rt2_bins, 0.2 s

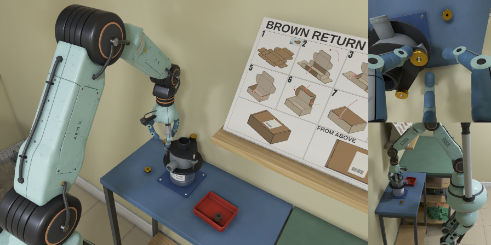R 466 65 173, 0 0 -100, 62 78 0, 48, tips 0 -36 147, 26 15 146, -26 15 146. Base. Camera -158 -442 834, 66 46 -59, 59 -81 4

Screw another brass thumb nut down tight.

0 119 125 128 128 128 128 176 128 128 128 128 128 128 128 128 128 128 128 128
